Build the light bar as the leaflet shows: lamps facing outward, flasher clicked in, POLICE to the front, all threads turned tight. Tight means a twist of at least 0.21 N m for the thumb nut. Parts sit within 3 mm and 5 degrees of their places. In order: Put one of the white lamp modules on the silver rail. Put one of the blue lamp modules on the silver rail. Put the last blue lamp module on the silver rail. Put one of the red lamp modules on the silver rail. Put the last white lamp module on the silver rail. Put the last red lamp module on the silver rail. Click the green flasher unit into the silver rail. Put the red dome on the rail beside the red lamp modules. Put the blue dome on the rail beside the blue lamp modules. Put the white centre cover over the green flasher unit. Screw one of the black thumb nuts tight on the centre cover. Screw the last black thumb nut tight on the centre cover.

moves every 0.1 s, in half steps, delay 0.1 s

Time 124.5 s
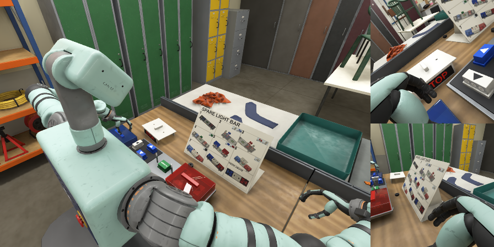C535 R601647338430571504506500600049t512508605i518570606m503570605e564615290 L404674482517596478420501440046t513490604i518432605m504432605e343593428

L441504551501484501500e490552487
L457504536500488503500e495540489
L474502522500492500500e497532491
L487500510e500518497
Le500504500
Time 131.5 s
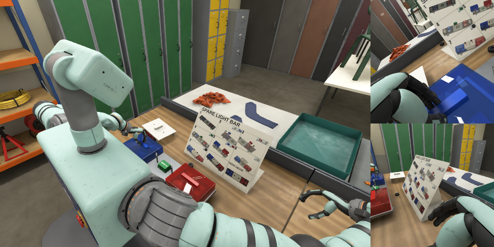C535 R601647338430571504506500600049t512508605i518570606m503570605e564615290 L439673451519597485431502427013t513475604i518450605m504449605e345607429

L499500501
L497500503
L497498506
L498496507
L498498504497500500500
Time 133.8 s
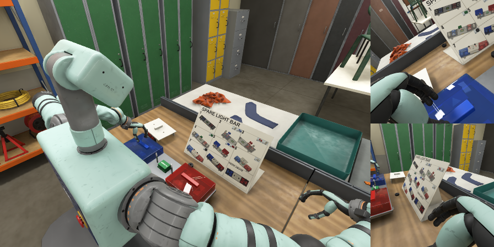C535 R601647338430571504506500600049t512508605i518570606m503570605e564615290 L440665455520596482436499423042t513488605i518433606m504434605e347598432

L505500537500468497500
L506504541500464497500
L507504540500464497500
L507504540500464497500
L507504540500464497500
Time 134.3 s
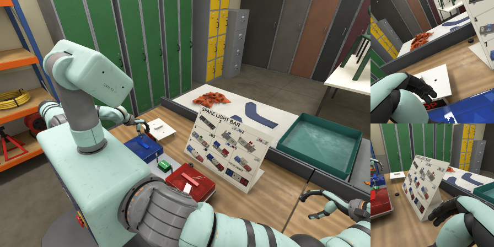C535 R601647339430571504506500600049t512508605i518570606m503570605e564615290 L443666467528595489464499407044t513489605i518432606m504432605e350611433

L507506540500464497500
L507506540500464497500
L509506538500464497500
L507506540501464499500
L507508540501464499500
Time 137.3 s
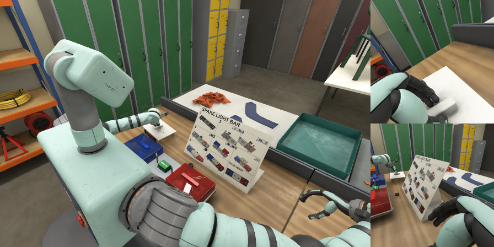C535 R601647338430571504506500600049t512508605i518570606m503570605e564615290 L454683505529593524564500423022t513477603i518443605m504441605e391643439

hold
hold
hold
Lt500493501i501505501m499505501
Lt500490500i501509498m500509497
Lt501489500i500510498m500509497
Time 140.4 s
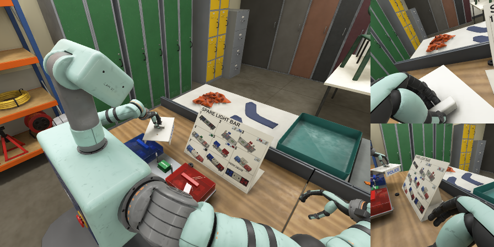C535 R601647338430571504506500600049t512508605i518570606m503570605e564615290 L464654463537593492477500403011t513473605i518449604m504450603e369633438

L510498444500538500500
L510498447497538500500
L508496451499538499500
L508496454500538500500
L508496459500538500500
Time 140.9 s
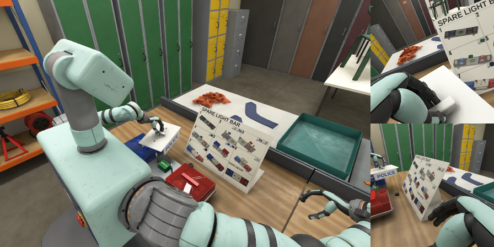C535 R601647338430571504506500600049t512508605i518570606m503570605e564615290 L467654447530593478441500419011t513473605i518449604m504450603e366630437

L508496462499538499500
L508496465499536499500
L505496468500536500500
L505496470500538500500
L505496473500538500500e508496509
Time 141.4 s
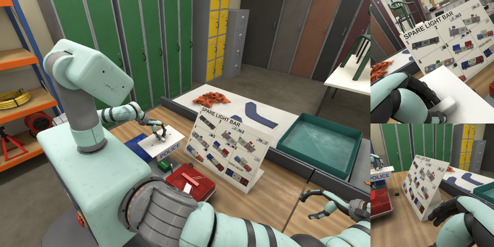C535 R601647339430571504506500600049t512508605i518570606m503570605e564615290 L469654439522593470419500442011t513473605i518449604m504450603e367628439

L504496475500538500500
L505496476499538499500
L505496479500538500500
L503496480500536500500
L502496482500536500500
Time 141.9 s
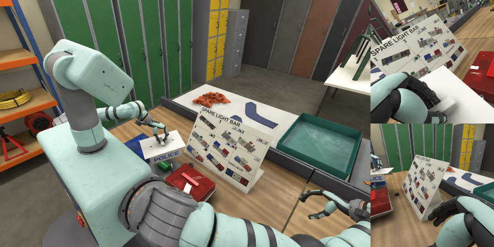C535 R601647339430571504506500600049t512508605i518570606m503570605e564615290 L470654432508593464403500478011t513473605i518449604m504450603e370626442

L503496483500538500500
L503496486500538500500e529508511
L502496484500536500500
L502496484500536500500
L503496486500538500500
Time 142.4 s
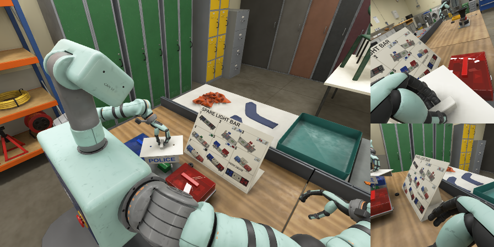C535 R601647338430571504506500600049t512508605i518570606m503570605e564615290 L471654428496593463400500510011t513473605i518449604m504450603e378627445

L503498486500538500500
L503498486500536500500
L502498484500536500500
L502498484500538500500
L500500486500538500500
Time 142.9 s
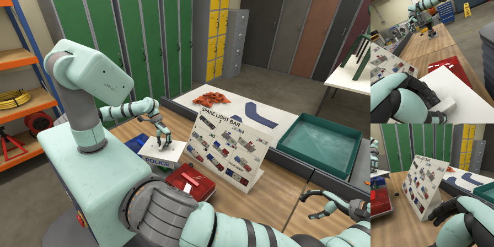C535 R601647338430571504506500600049t512508605i518570606m503570605e564615290 L472655424483593467411500545011t513473605i518449604m504450603e387627449

L500500486500536500500
L502502487500530500500
L502504490500526500500
L499508493500518500500
L497510494500510500500
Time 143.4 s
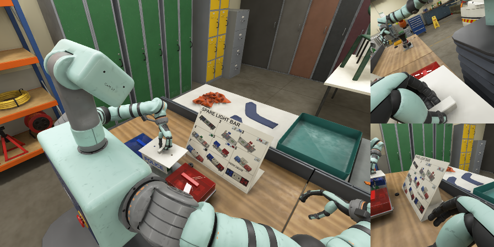C535 R601647338430571504506500600049t512508605i518570606m503570605e564615290 L472657421475593472426500567011t513473605i518450604m504450603e396627450

L497506497500504500500
Le506508497
hold
hold
L500500500503506506500
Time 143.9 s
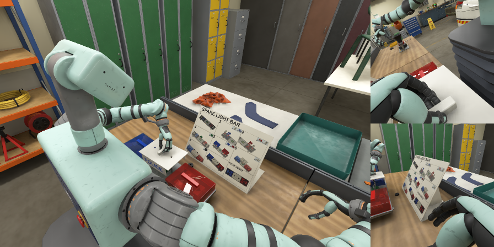C535 R601647338430571504506500600049t512508605i518570606m503570605e564615290 L472658421474593473427500568011t513473605i518449604m504450603e396629450

L500504500505510511500
L499512499
L499520499503502503500
L497526500
L497526500
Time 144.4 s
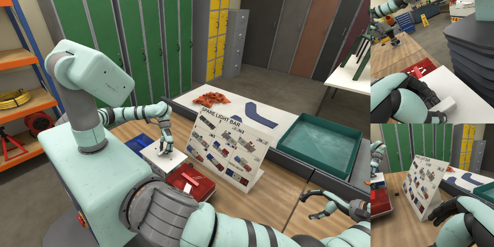C535 R601647338430571504506500600049t512508605i518570606m503570605e564615290 L472663421467592477431494572011t513473605i518450604m504450603e400629450

L497520500
L497514500
hold
hold
hold
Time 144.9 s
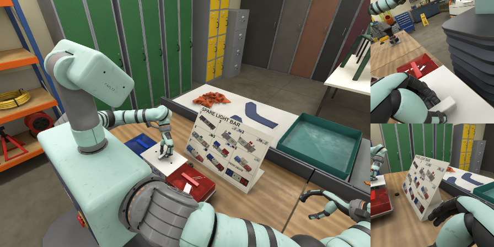C535 R601647338430571504506500600049t512508605i518570606m503570605e564615290 L472667421468592477431494572011t513473605i518449604m504450603e400631449

L497498500
hold
L497502497499500501500
L497504497
L497506500
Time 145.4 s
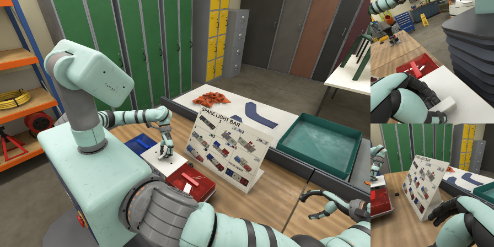C535 R601647338430571504506500600049t512508605i518570606m503570605e564615290 L472668421467591476431494572011t513473605i518449604m504450603e400632448

L497508500
L497508500
L497508500
L499508499
L499508499
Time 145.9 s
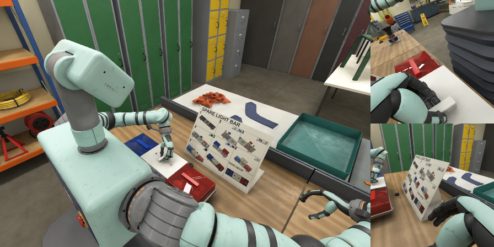C535 R601647338430571504506500600049t512508605i518570606m503570605e564615290 L472671421467591476431494572011t513473605i518449604m504450603e400634447

L497508500
L497506500
L497504500
hold
hold
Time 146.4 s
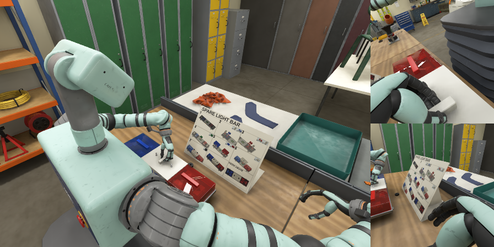C535 R601647338430571504506500600049t512508605i518570606m503570605e564615290 L472673421467591476431494572011t513473605i518450604m504450603e400635447

Lt500488496i500506498m500506497
L497494500t500496499i500502499m500502499
L497492500t500501500i500499500m500499500
L497488500t500501500i500498500
L497480500t500501500i500498500m500498500
L497472500t500502500i500498500m500498500
L499466499t500506500i500494501m500494501
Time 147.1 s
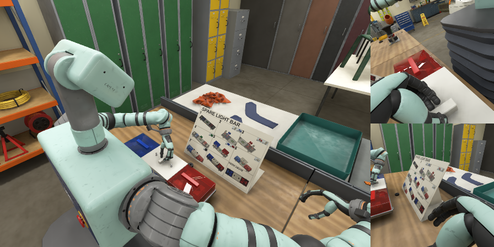C535 R601647338430571504506500600049t512508605i518570606m503570605e564615290 L472670421467591476431494572016t513476606i518447604m504448603e400632448

L500460500t500512499i500487501m500487502e505486509
L505452506500500497500t500515499i500482501m500482502
L514444512502498496500t500514499i500483501m500483502
L529430519504496493500i500491500m499490500
L540420525507494490500i500498500m499497500
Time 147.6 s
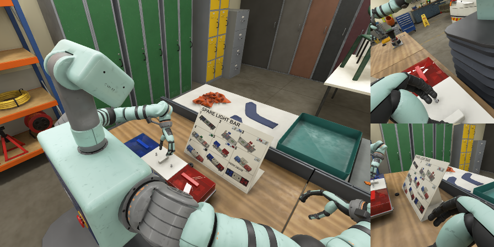C535 R601647338430571504506500600049t512508605i518570606m503570605e564615290 L475658423469592477430494571051t513492605i518428606m504428606e403625452

L543416528507494490500
L544416530507492490500
L547416530507492490500
L543420528507494490500e542460510
L538430525507494490500e538468505
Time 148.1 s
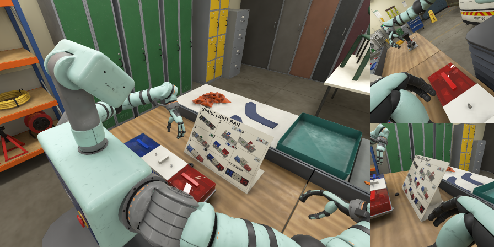C535 R601647338430571504506500600049t512508605i518570606m503570605e564615290 L489635431479596482425496566054t513494605i518427605m503427605e413612457

L531442521506494492500
L519456515506496495500
L511470509
L504484504
hold
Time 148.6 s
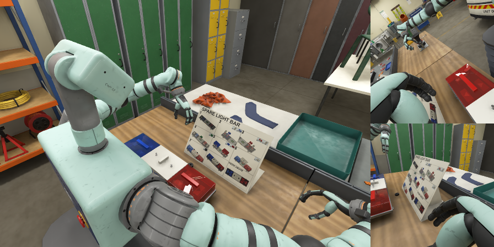C535 R601647338430571504506500600049t512508605i518570606m503570605e564615290 L496623436484598486423497563054t513494605i518428605m503427605e419606457

L497498500
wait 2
R497504500 L497506500
R497516500e501520504 L497518500e496508504
R496530501e503538500 L497530500e493516510
R496542501e503548497 L497542503e494528511
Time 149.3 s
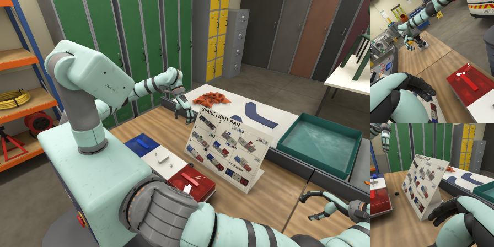C535 R601651338430571504506500600049t512508605i518570606m503570605e564619290 L496627436484598486423497563054t513494605i518428605m503427605e418608458

R499546501500500500500e503546500 L499548501e495534510
R497544500e503546500 L497546500e497538508
R496534498e504542496 L497536500e500534508
R496532498e504540496 L497532500e500534508
R496532498e506540497 L496532498e501534510
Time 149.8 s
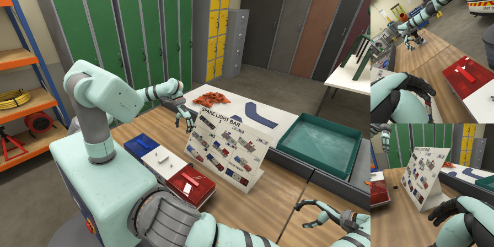C535 R601663338430571504506500600049t512508605i518570606m503570605e564632288 L497639436484598486423497563054t513494605i518428605m503427605e417618461

R497534500e506542497 L497534500e501536510
R497536500e506546497 L497538500e501538510
R497536500499500501500e504548496 L497538500e501538510
R496538501e504550496 L497538500e500540511
R496542498e503554497 L497542500e501542513
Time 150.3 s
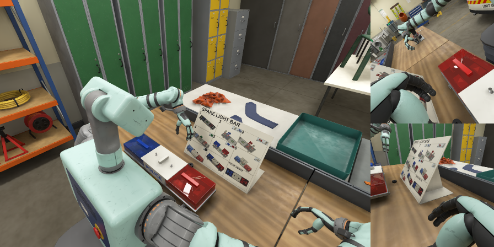C535 R601674339429570503506501600049t512508605i518570606m503570605e565644286 L497651436484598486423497563054t513494605i518428605m503427605e417628464

R496538498e504552496 L497538500e501540513
R497536500e504552496 L496538498e501540513
R496532498501500499500e504552496 L496534498e501538513
R496524498e504546493 L496524498e501532513
R496510498e504530496 L496512498e501518510
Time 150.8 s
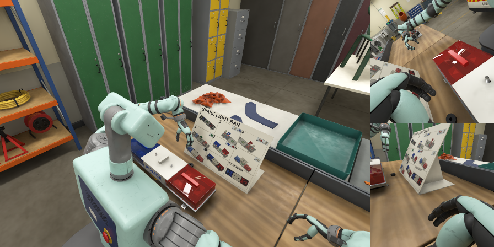C535 R601685338430571504506501600049t512508605i518570606m503570605e566658283 L496662436484598486423497563054t513494605i518428605m503427605e417638467

L496500498e501504504
hold
hold
hold
hold
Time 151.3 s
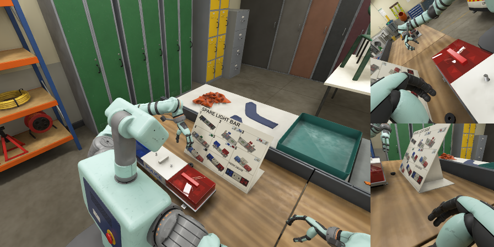C535 R601686338430571504506500600049t512508605i518570606m503570605e566660283 L496662436484598486423497563054t513494605i518428605m503427605e417638468

B502501500
B510506500
B524514500
L497504508499500499500 B536522500
L501506516 B541525500
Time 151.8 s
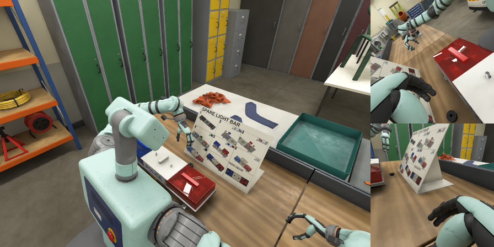C535 R602686345430571504506500600049t512508605i518570606m503570605e569660294 L498661442485598487423496563054t513494605i518428605m503427605e419639479

B539524500
B531519500
B518511500
hold
hold
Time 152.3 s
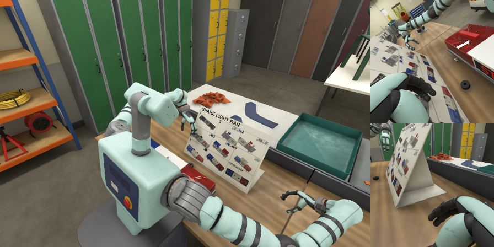C535 R606686365430571503506501600049t512508605i518570606m503570605e572659308 L502663463485598485423497563054t513494605i518428605m503427605e422638494

hold
hold
hold
L498502507
hold
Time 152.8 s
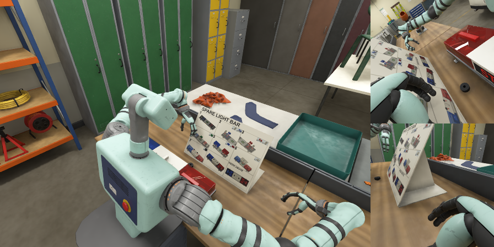C535 R607687365429571504506501600049t512508605i518570606m503570605e572660309 L502663462485598486423497563054t513494605i518428605m503427605e422638494

R495494494501500499500
hold
R497498500
L491496511500498500500
L479492528500496500500
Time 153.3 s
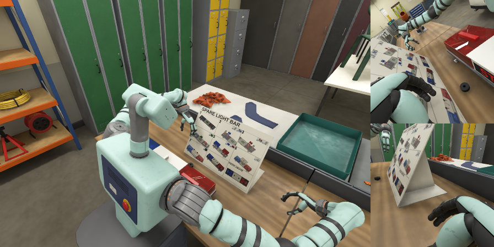C535 R606686364430571504506500600049t512508605i518570606m503570605e572660309 L502662462485598486422497563054t513494605i518428605m503427605e421638494

R496494498 L468488547500492500500
R496494498 L458486570497486500500
L467492584499484499500
L489508593503484497500
L519524590507484496500
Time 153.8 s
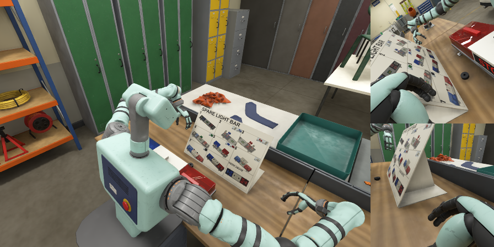C535 R606686364430571504506500600049t512508605i518570606m503570605e572660308 L494661479487598484416498554054t513494605i518428605m503427605e412636493

L548538573509488495500
L568546557510490493500
L578548542511494495500
L584548528513496493500
L589546515512500492500
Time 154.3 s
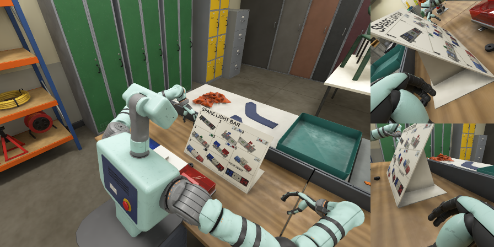C535 R606686364430571504506500600049t512508605i518570606m503570605e572660308 L513674498494599491411499546054t513494605i518428605m503427605e428644493

L592544504510502493500
L592542493510506493500
L585536485510508493500
L574528482509508495500
L557522482506506495500
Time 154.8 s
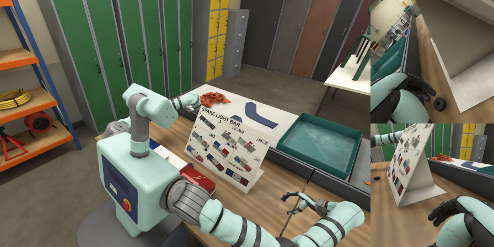C535 R607686364430571504506500600049t512508605i518570606m503570605e572660308 L535684497498600497413500550054t513494605i518428605m503427605e451649486

L540514484504504496500
L523506489
L507500496503502497500
hold
hold
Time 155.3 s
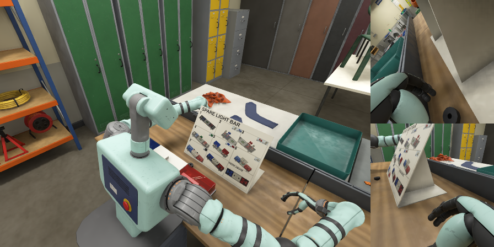C535 R606686364430571504506500600049t512508605i518570606m503570605e572660308 L543687495500600500415500553054t513494605i518428605m503427605e457650483

L497512497t500497500i500502500m500503500
L499526499t500495500i500505500m500505500
L497532500t500495500m500505500
L497532500501500501500t500495500i500505500m500505500
L496524498t500496500i500505500m500505500
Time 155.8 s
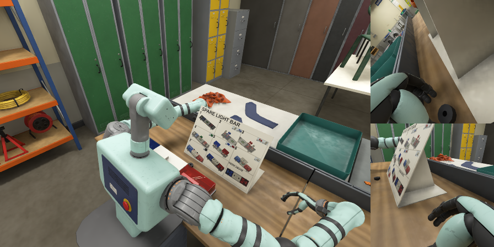C535 R606686364430571504506500600049t512508605i518570606m503570605e572660308 L543695495500600500415500553044t513490605i518432605m503432605e457653482

L496516498t500496500i500505500m500505500
Lt500496500i500505500m500505500
Lt500496500i500505500m500505500
Lt500496500i500506500m500505500
Lt500496500i500506500m500505500
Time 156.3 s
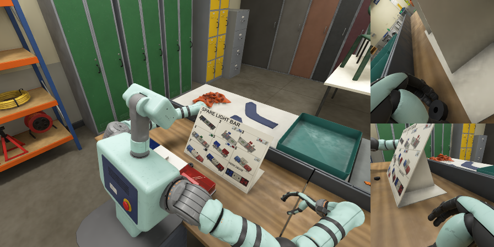C535 R606686364430571504506500600049t512508605i518570606m503570605e572660308 L543697495500600501415499553032t513485605i518439606m503439605e457654481

Lt500495500i500506500m500505500
Lt500495500i500506500m500505500
Lt499500500i500501500m500505500
Lm500503500
L496494498t500493498i499505498m500501499
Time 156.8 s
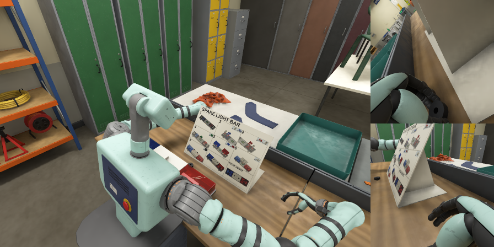C535 R606686364430571504506500600049t512508605i518570606m503570605e572660308 L543697495500600501415499553025t513483605i518445606m503446606e457654481

L489478497499498499500t501487498i499508498m500501499
L477460497499494499500t501488498
L451448494500488500500t501489498m500503499
L424444489500482500500t501489497i500509497
L410444486500478500500t501487497m501504498
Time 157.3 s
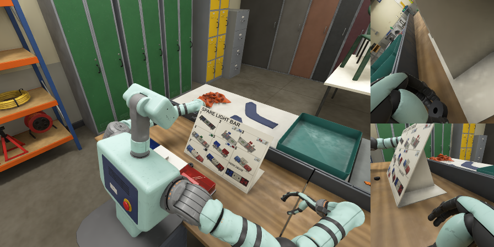C535 R607686364430571504506500600049t512508605i518570606m503570605e572660308 L536688494500600501412500547022t513480605i518445606m503445605e443652488

L403448485497476500500i500510497e393472530
L401450483497476500500
L404450480499474501500
L413444475499470501500
L424436470497466500500
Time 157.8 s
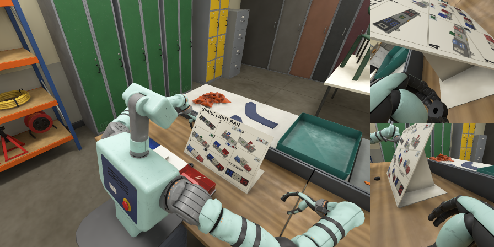C535 R606686364430571504506500600049t512508605i518570606m503570605e572659309 L510675489500600501403500524022t513480605i519446605m504445605e414642493

L444434465496464501500
L463430461499464501500
L481430457499464501500
L494434456499466501500
L503440459499470501500
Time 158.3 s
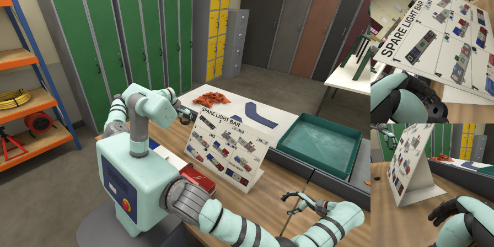C535 R606686364430571504506500600049t512508605i518570606m503570605e572659309 L500655478500600501401500487022t512480605i519446605m504445605e406627492

L505450465499474499500
L506462475499480499500t502486497
L503474483500488500500
L500486492500494500500
hold
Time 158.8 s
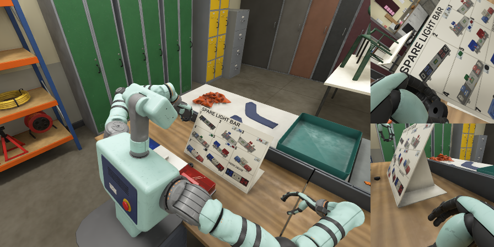C535 R606686364430571504506500600049t512508605i518570606m503570605e572659309 L501647472500600501404500472022t513480605i519446605m504445605e412620492

hold
B499500500
B492497500
B479493500
B465488500
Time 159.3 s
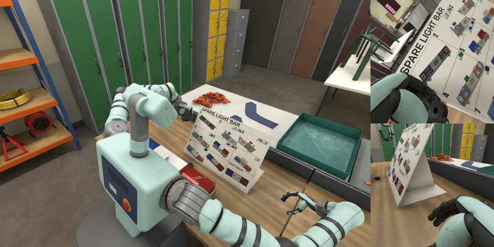C535 R605687362429571503506501600049t512508605i518570606m503570605e570659304 L500648469499600499404499471022t513480605i519446605m504445605e410619488

B454484500
B449482500
B449483500
B454485500
Lt503487497 B465488500
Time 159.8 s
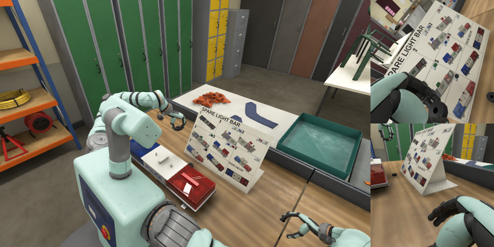C535 R592686334430571504506500600049t512508605i518570606m503570605e558659280 L488646441500600501404500472022t513480605i519446605m504445605e398620463

B478492500
hold
hold
hold
hold
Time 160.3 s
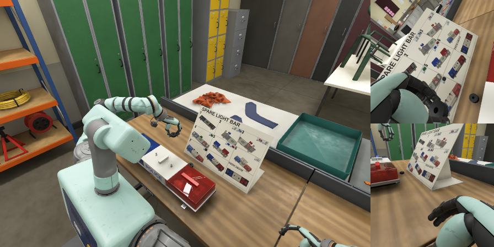C535 R591686330430571504506500600049t512508605i518570606m503570605e556660275 L486647438500600500404500472022t514480605i519446605m504446605e396620458

hold
hold
hold
hold
hold
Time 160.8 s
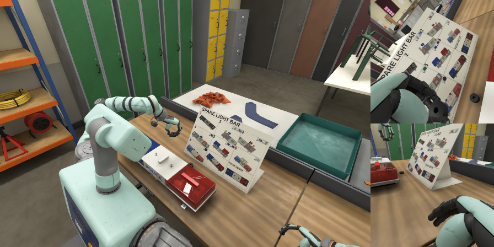C535 R590686329430571504506500600049t512508605i518570606m503570605e556659274 L486647437500600500404500472022t514481605i519446605m504446605e396620458

hold
R496494498 L496494498
R496484498e500488503 L494484497e500488497
R496472498e500474506 L494472497e496472493
R496460498501500499500e498460507 L496460498501500499500t500486497e496458490
